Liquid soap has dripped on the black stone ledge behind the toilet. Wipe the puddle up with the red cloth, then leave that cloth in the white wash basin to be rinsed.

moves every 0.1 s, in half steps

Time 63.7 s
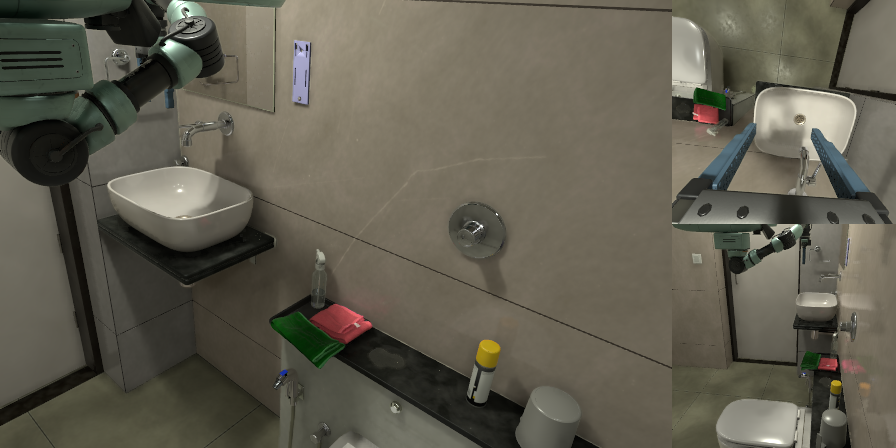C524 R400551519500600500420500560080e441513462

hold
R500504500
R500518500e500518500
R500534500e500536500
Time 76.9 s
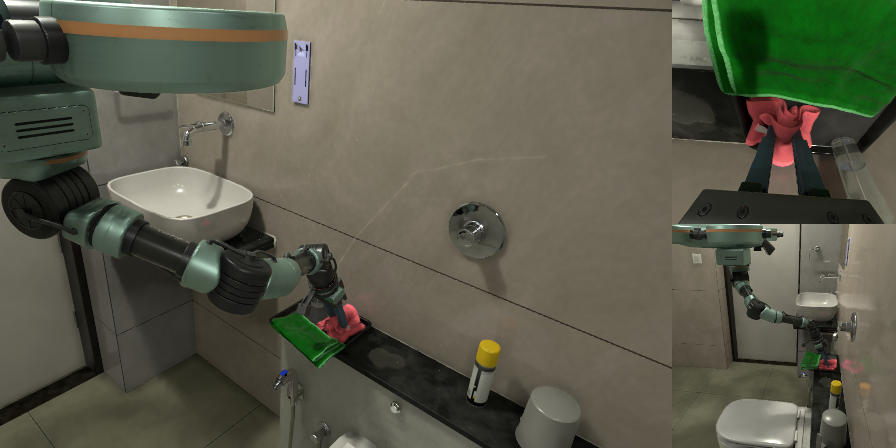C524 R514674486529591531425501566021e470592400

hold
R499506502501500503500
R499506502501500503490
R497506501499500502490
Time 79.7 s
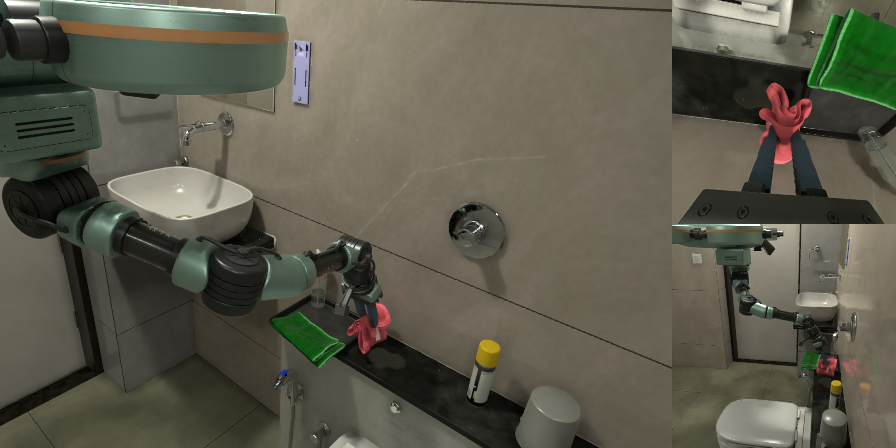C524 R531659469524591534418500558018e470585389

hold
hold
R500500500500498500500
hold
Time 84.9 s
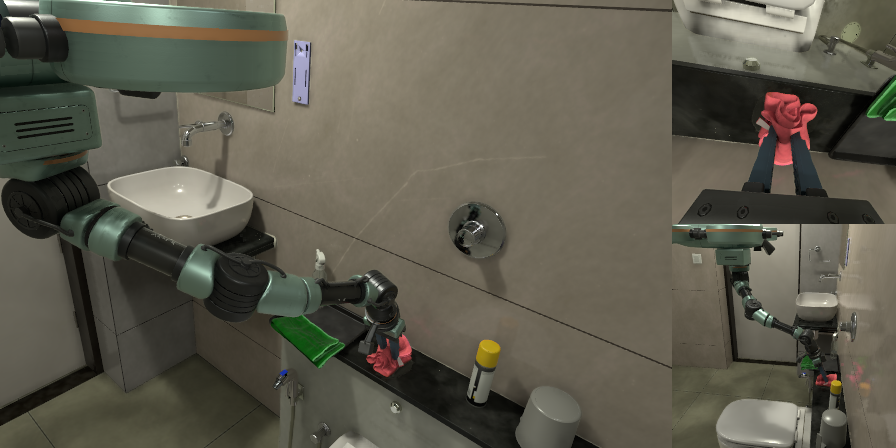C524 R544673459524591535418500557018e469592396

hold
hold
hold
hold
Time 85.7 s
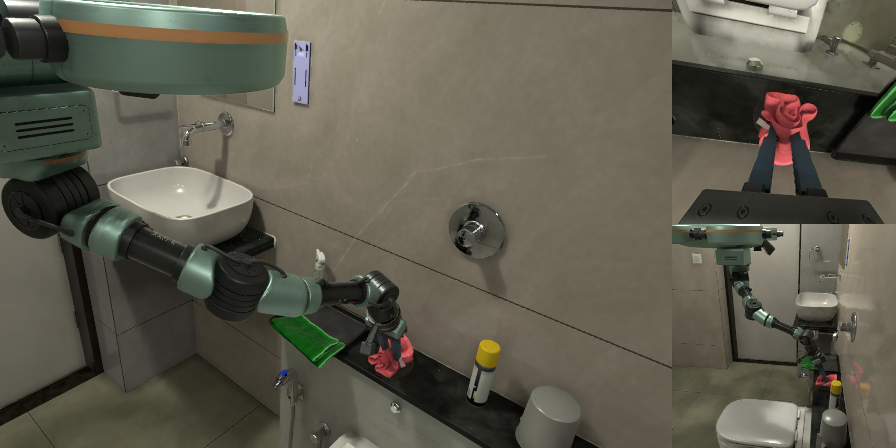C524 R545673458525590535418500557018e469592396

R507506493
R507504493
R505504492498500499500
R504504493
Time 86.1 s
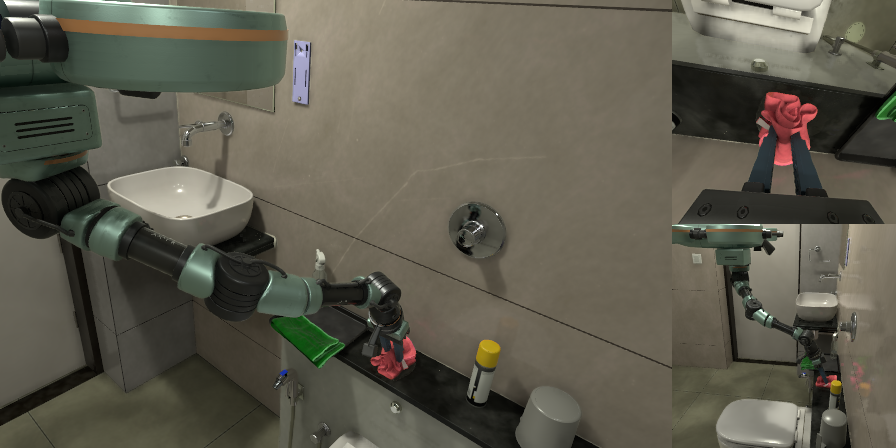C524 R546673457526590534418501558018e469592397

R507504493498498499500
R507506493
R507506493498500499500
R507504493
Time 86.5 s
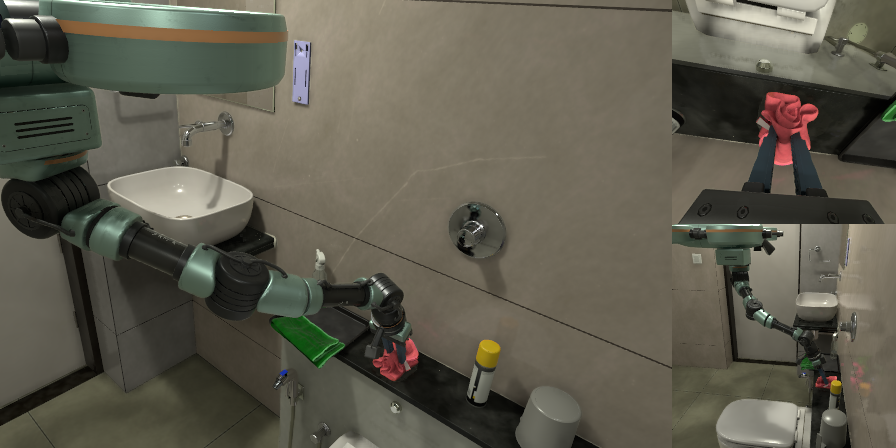C524 R548673456526590534418502557018e469593398

R507504493497500498500
R507504493
R507504493
R507504493
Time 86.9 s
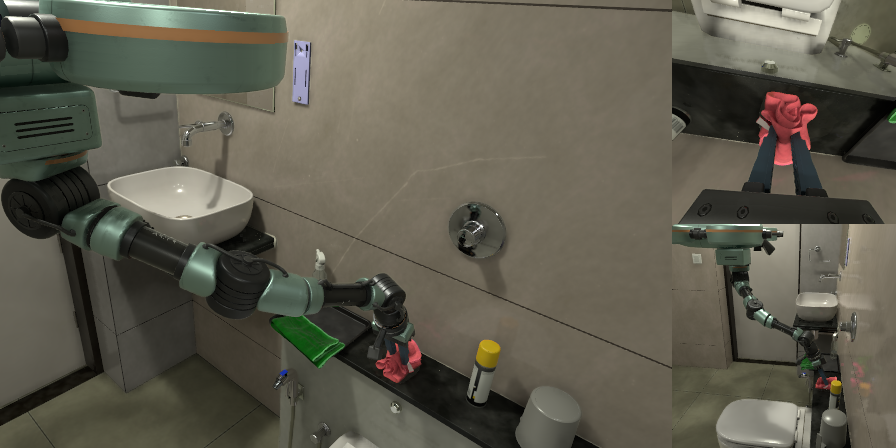C524 R549673455527590533418503557018e469592398

R507506493498500499500
R507506493
R507504493
R505504492498500499500
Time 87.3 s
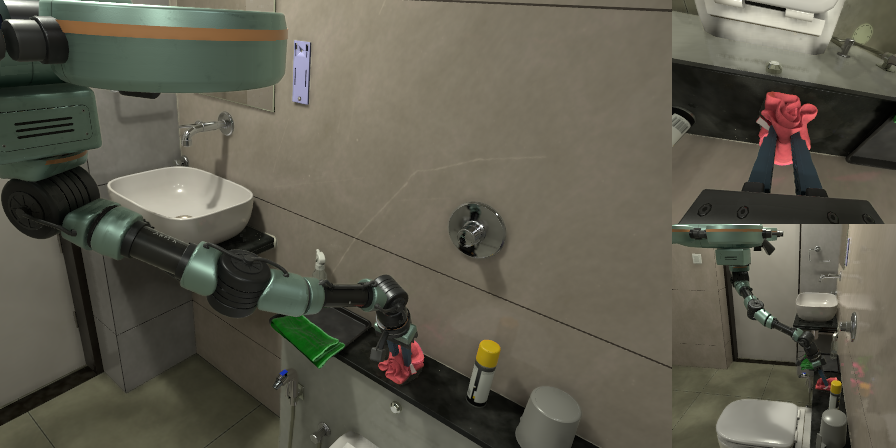C524 R550673453527590533418503557018e469593399

R507504493497500498500
R508504491
R508504491
R507504493
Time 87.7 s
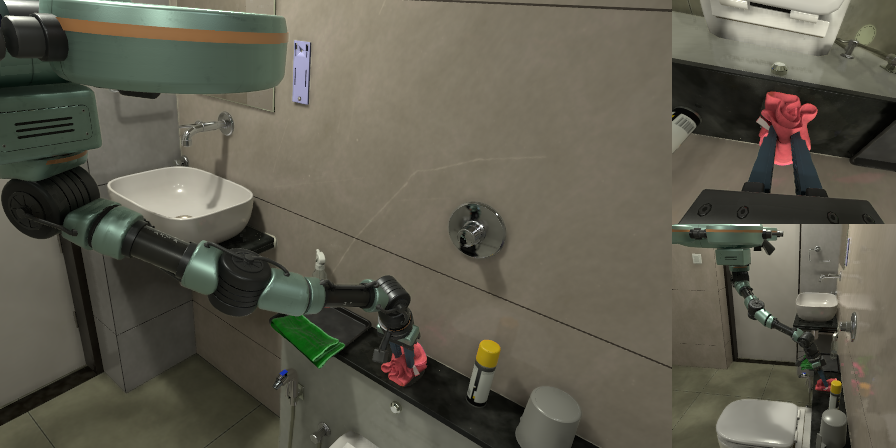C524 R552673452528590532418504557018e470592400

R507506493498500499500
R507506493
R507504493498500499500
R505504492
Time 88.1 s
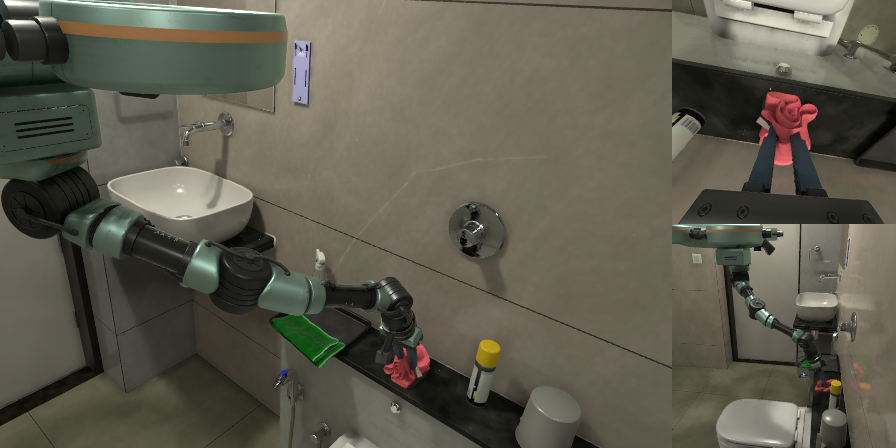C524 R553673451528590532418505558018e470592401

R507504493497498498500
R507504493
R507504493
R507504493498500499500
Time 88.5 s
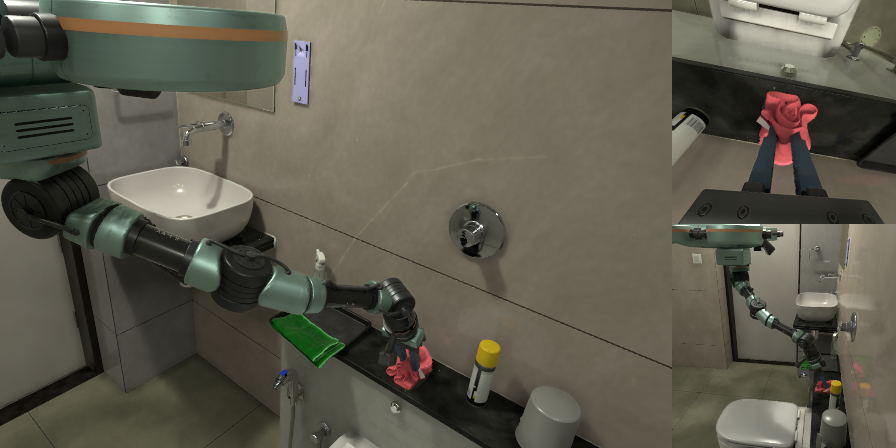C524 R555673450529590532418506557018e470592402

hold
hold
hold
hold
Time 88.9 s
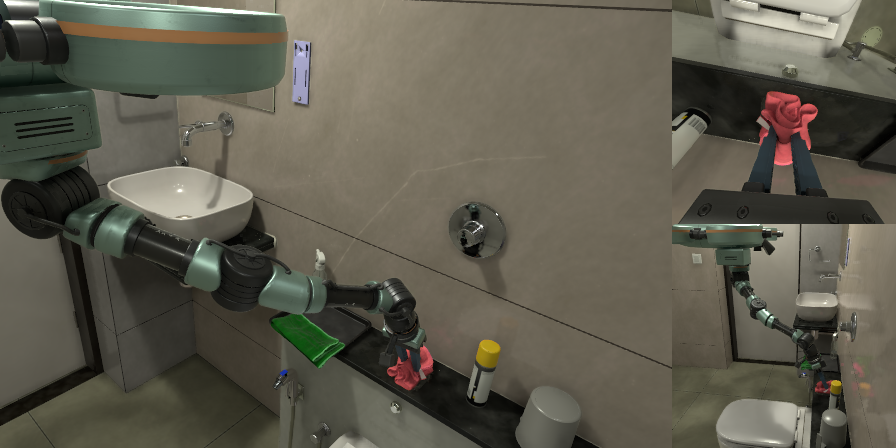C524 R555673450529590531418506557018e470592403

hold
hold
hold
hold
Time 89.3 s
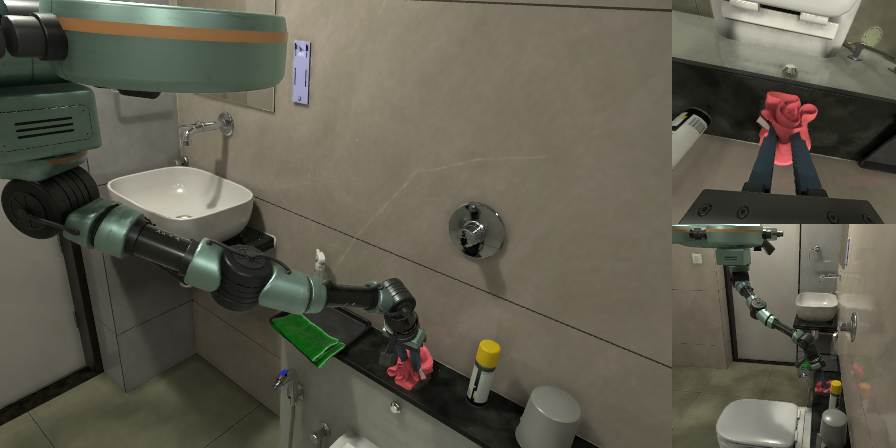C524 R555673450529590531418506557018e470592403

hold
hold
hold
hold
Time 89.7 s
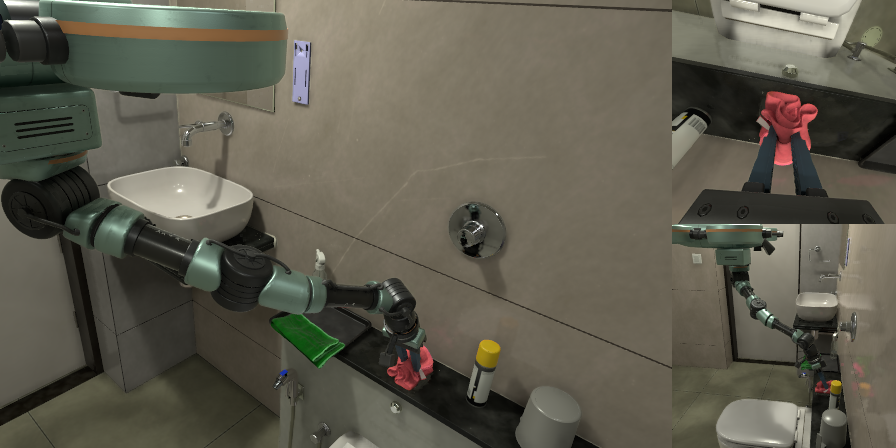C524 R555673450529590531418506557018e470592403

hold
hold
hold
hold
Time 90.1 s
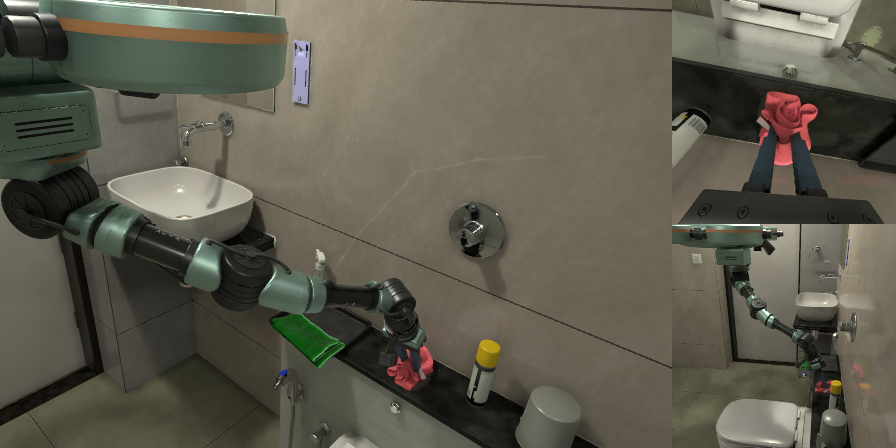C524 R555673450529590531418506557018e470592403

hold
hold
hold
hold
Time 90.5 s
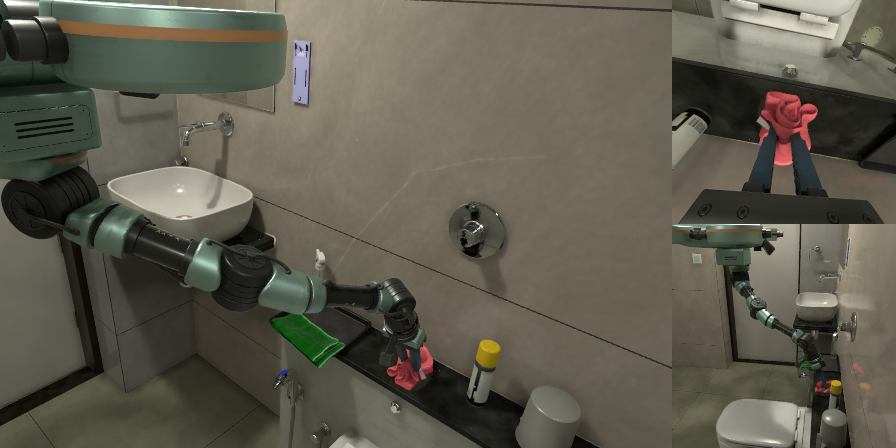C524 R555673450529590531418506557018e470592403

R501490498499502497500
R501474498500504496500
R502456497500506493500e503470453
R503446495500508493500e504466455
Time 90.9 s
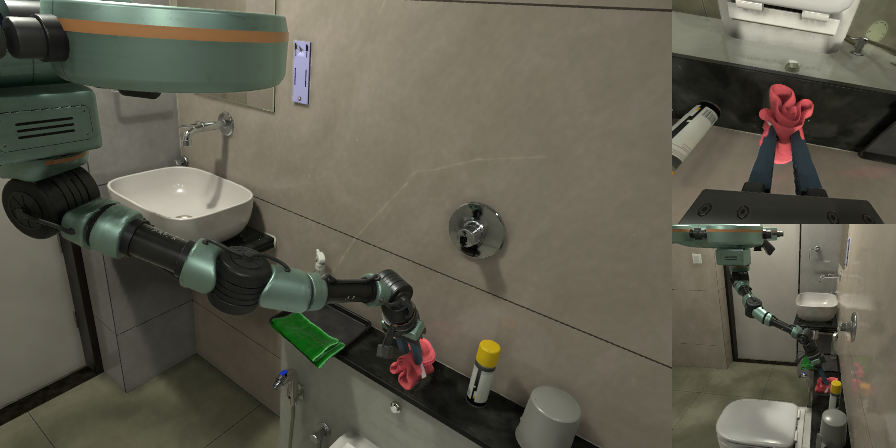C524 R555666449534589530421510560018e470589396

R512454489501510494500
R523472481501510494500
R532492475500510493500
R534510472500508493500
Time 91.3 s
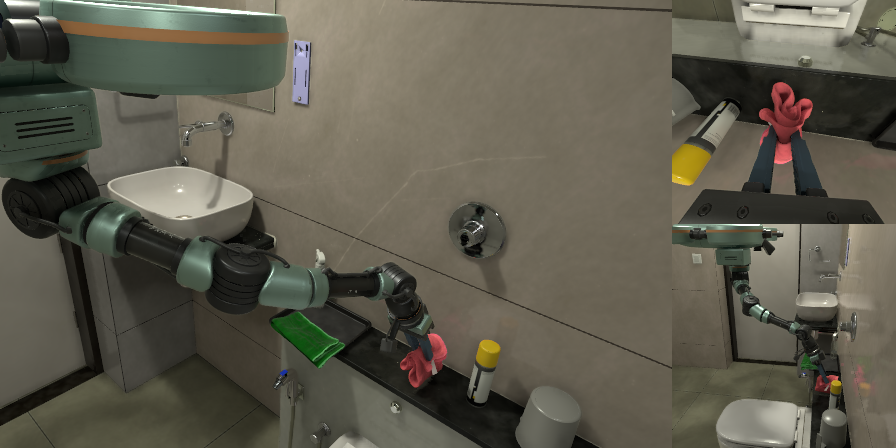C524 R560662445540587528426512566018e470586393

R523524481499506494500
R512530491
R504536498499502497500
R503536499
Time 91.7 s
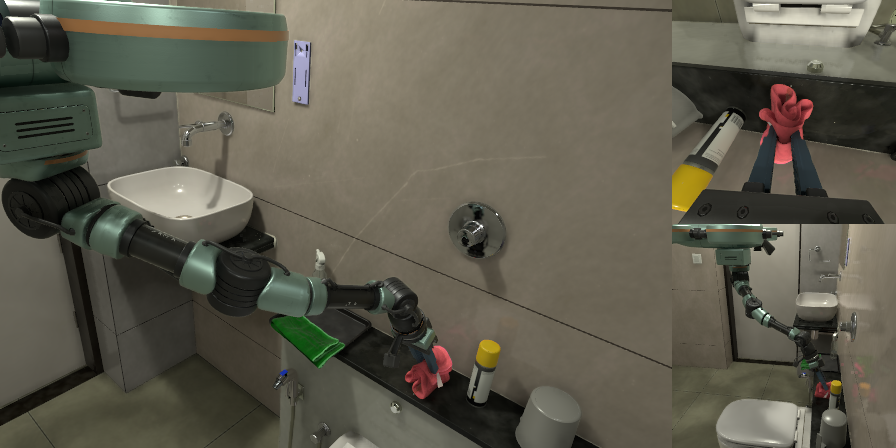C524 R563667443542587527427514567018e470590397

R500534500
R500528500
R499516502
hold
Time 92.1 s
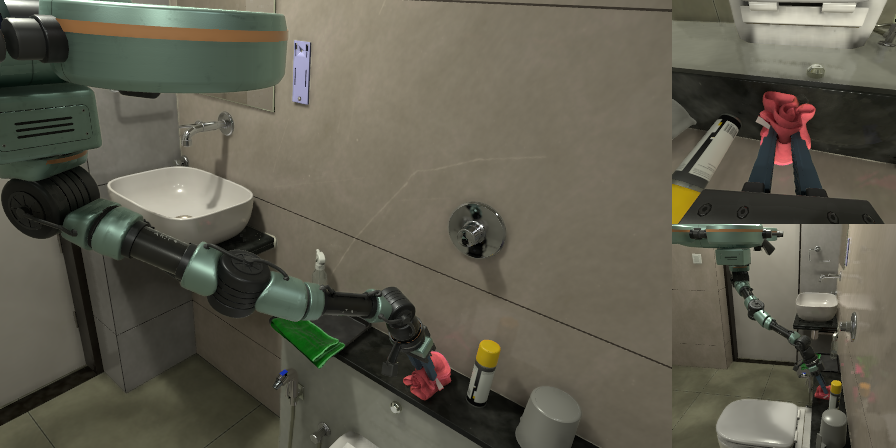C524 R563673443543586527428514567018e469593400

R498506499
hold
R493506503499500502500
R490506508499498502500
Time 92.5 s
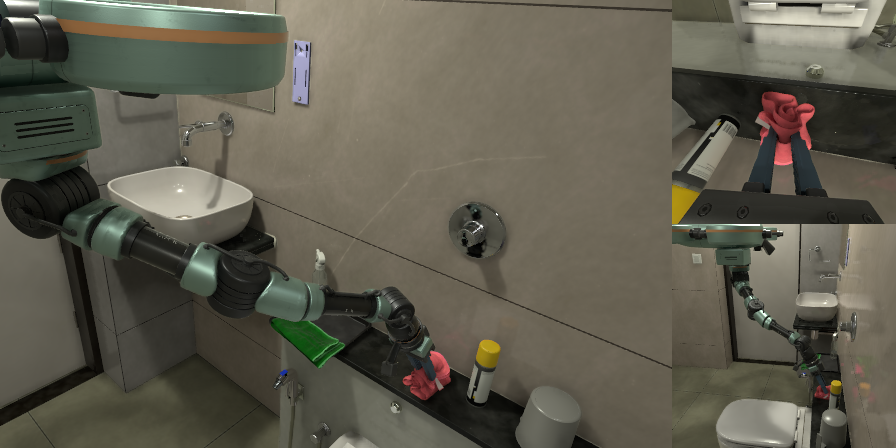C524 R562673443542586527428514567018e469593400

R488504509500496504500
R486504510
R486506510500498504500
R486506510500496504500
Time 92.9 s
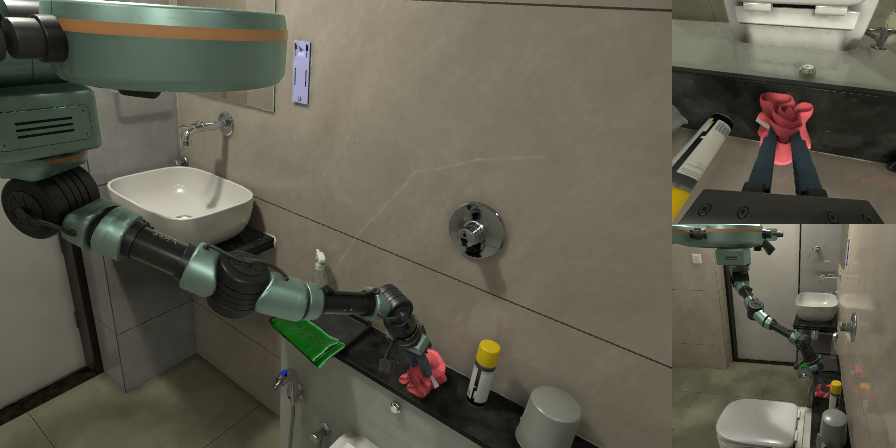C524 R560673445540587528426513566018e469593399

R485504512
R484504511500496504500
R485504509
R486500510500496504500e502492497
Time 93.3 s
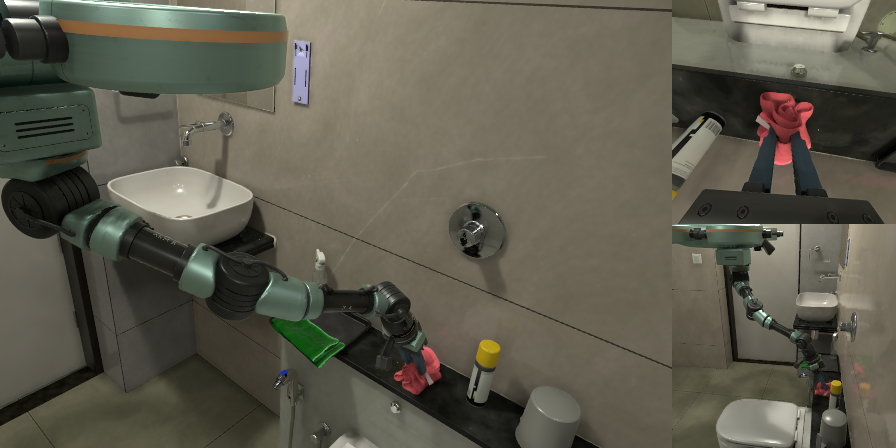C524 R558673447538588529424512564018e469593398

R489484507498496503500e505482492
R490464505500494504500e504476482
R492438502500494504500
R488420504500492504500
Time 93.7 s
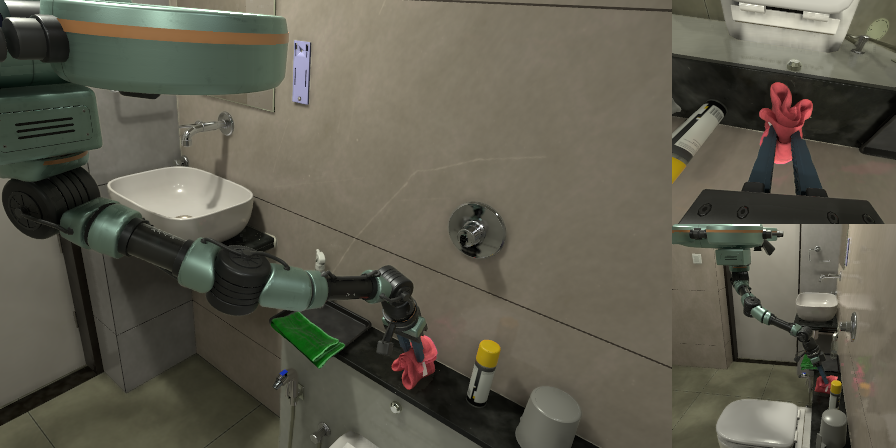C524 R555663448534589530421509561018e470588394

R477420511500494504500
R460432522501496506500
R441450539501498506500e498468468
R426466551e498470473
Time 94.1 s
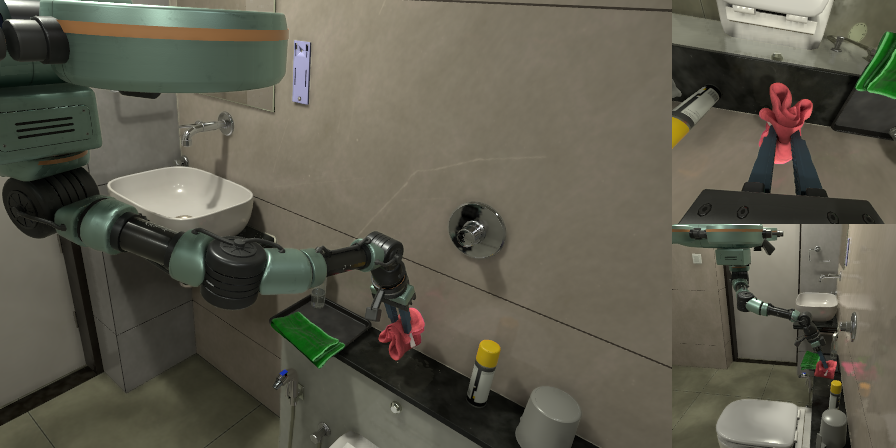C524 R545649455530590531420507559018e470580387

R415478558502502504500e496478476
R411482560504504505500e498482485
R410484562502502504500e500486496
R410484562502502504500e502488501
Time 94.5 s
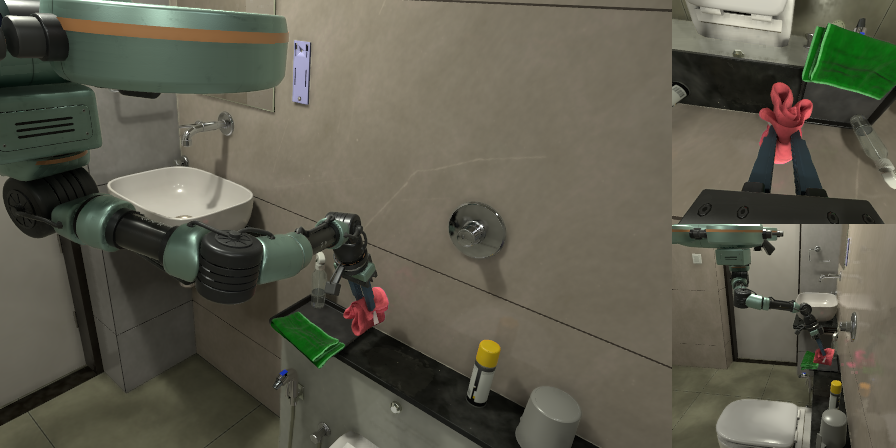C524 R525645468529590532421504561018e470575383

R413486561502502504500e506490513
R419488555502502504500e507492516
R439490542502502504500
R462492528502502504500
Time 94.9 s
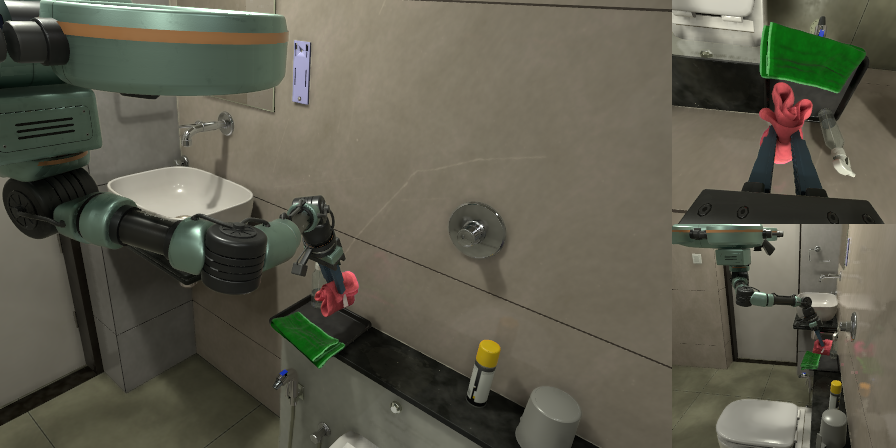C524 R510643478528590532422501563018e471574386

R482496514
hold
R500500500
hold
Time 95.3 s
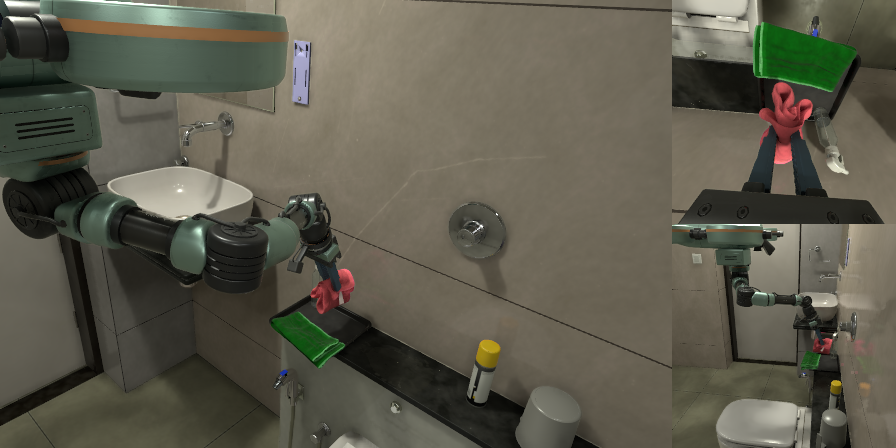C524 R508642479527591533423500563018e471574387

hold
hold
hold
hold
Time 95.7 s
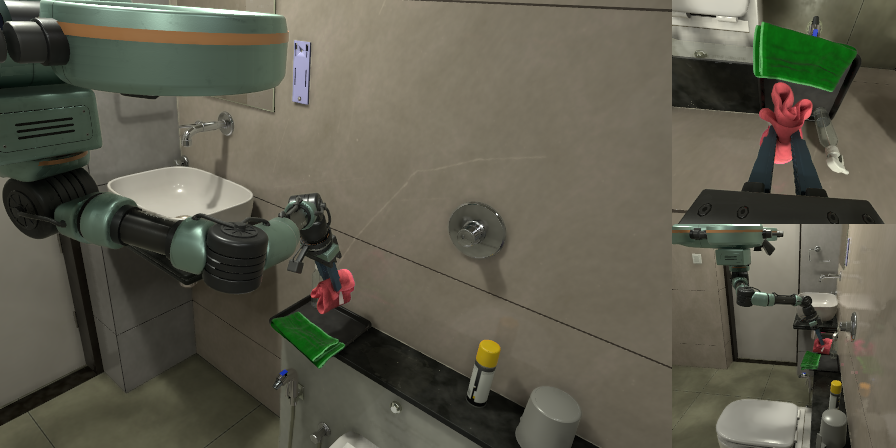C524 R508642479527591533423500563018e471574386

R491486504
R480468509499500502500
R464446516498498503500
R451428522497498505500e508452517
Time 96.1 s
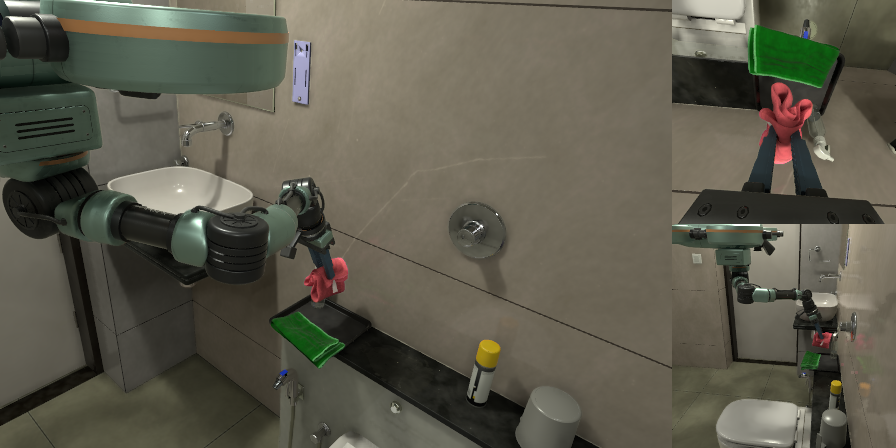C524 R503634482526591532422500563018e472571387

R445416525495500504500
R441412527494500506500
R437414529494500506500
R431418532e502446539
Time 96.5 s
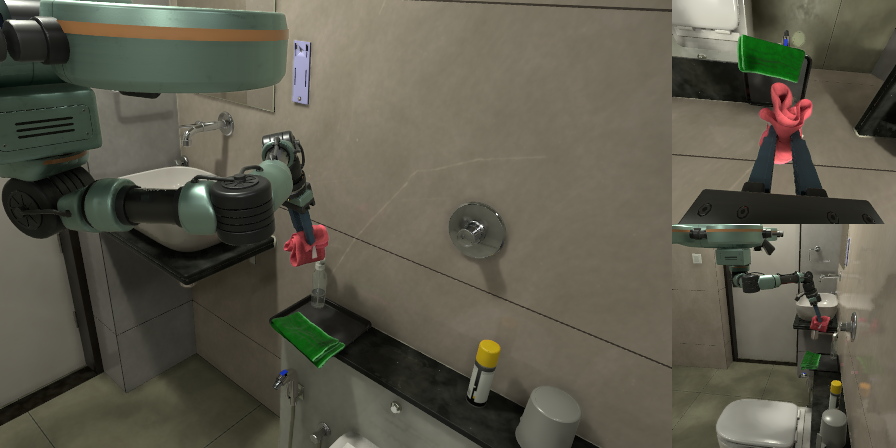C524 R489614488523593528423500563018e473559393

R423428537498498503500e500448542
R418440541498498503500
R413452545
R408462549499500502500e495466565
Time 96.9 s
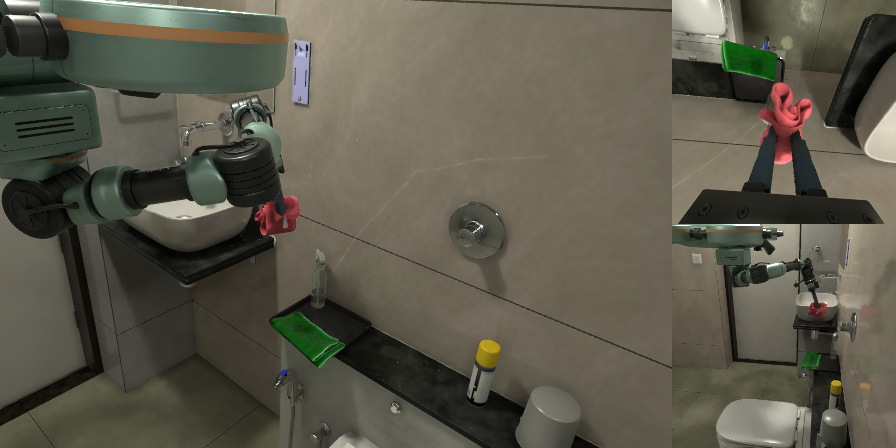C524 R471602497522594527422500563018e473549404

R406472552e491466572
R407478555
R408484561
R411488565e476480588
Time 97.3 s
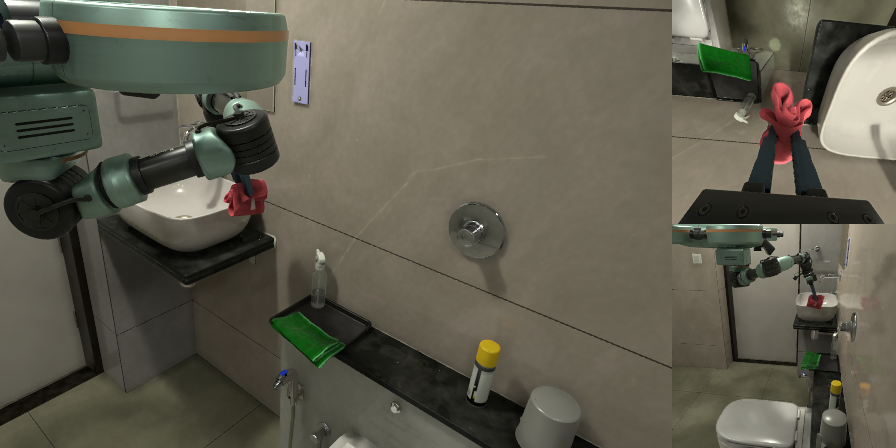C524 R450597509522594526422500563018e470543422

R416494563
R425498560
R443500547
R462500531
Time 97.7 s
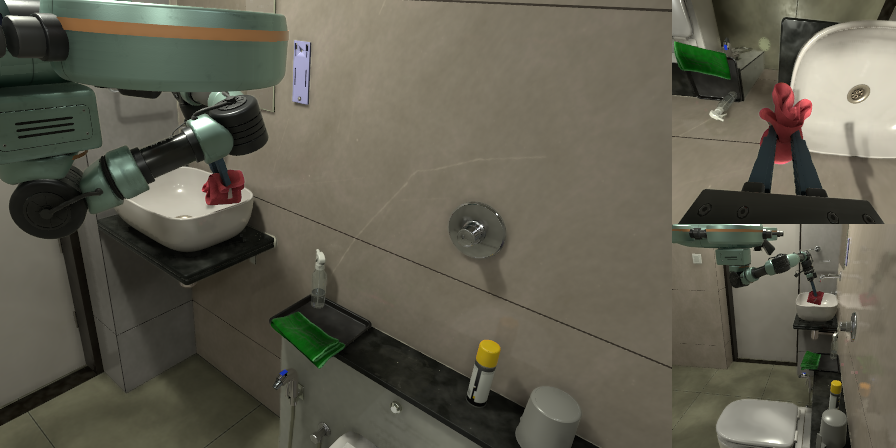C524 R435597521522594526422500563018e463541440

R483500516
hold
R500500500
hold
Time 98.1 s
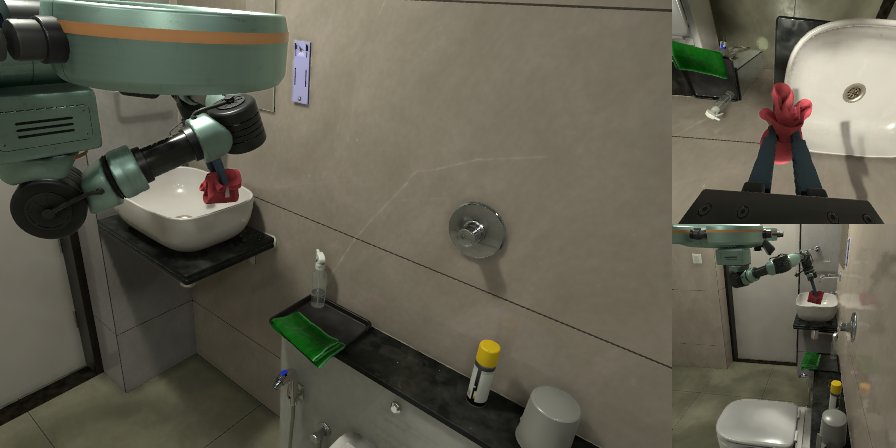C524 R434597522522594526422500563018e462541442

hold
hold
hold
hold
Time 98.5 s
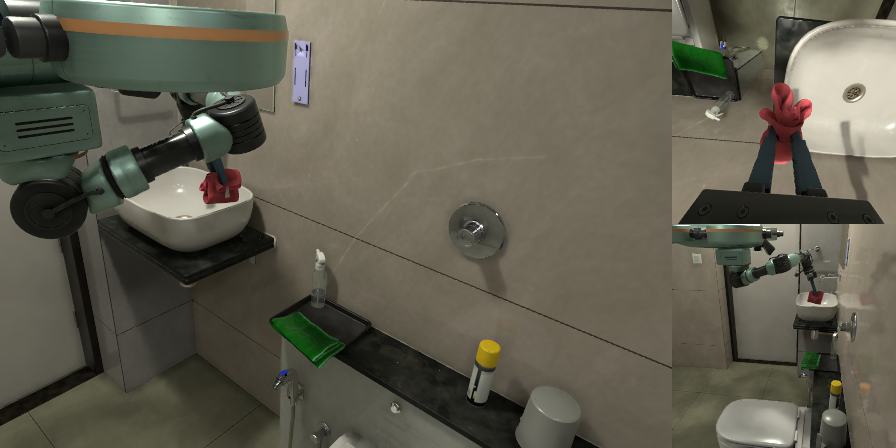C524 R434597522521594526422500563018e462541442

hold
hold
hold
hold
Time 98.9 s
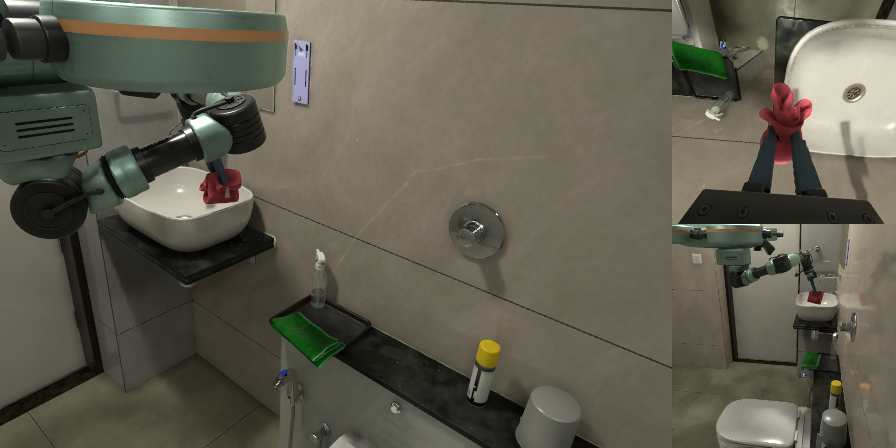C524 R434597522521594526422500563018e462541442

R497500501
R489502507
R474504515e485492521
R453510527
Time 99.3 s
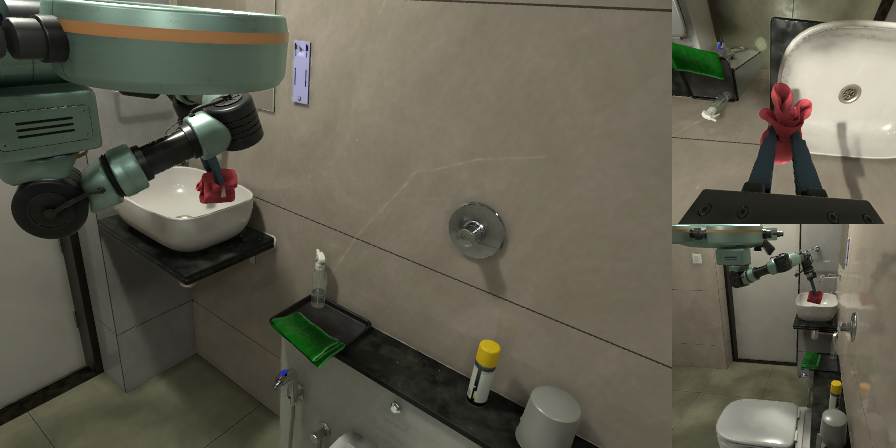C524 R430598524522594526422500563018e460541444

R435512537
R426518544
R422522546
R430534544e450514558
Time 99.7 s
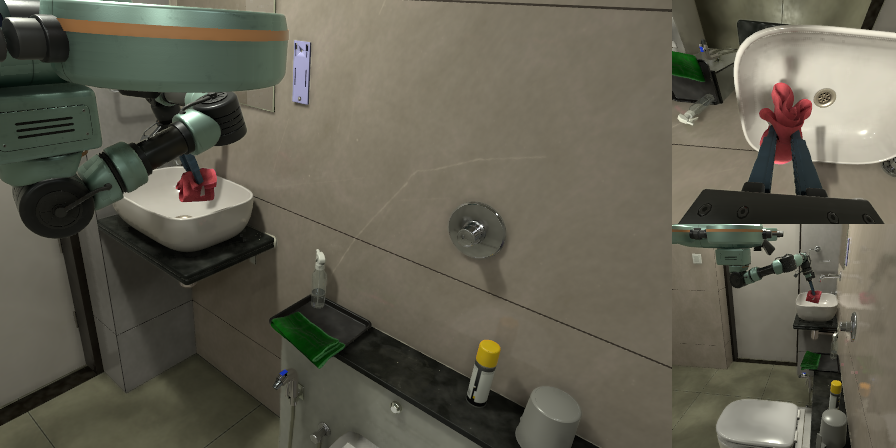C524 R416601532522594526422500563018e450543458

R445548539
R463560533
R476568527
R485572521
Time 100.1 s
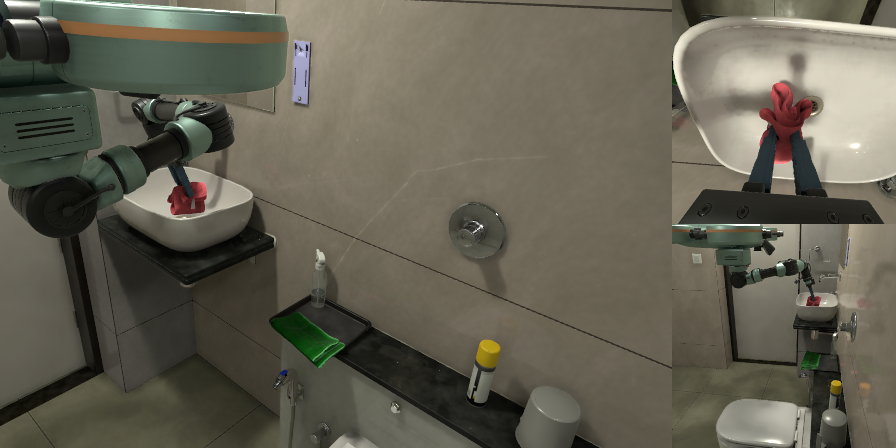C524 R406616540522594526422500563018e443549467

R489568517e487530518
R494556510
R497542505
R499536502
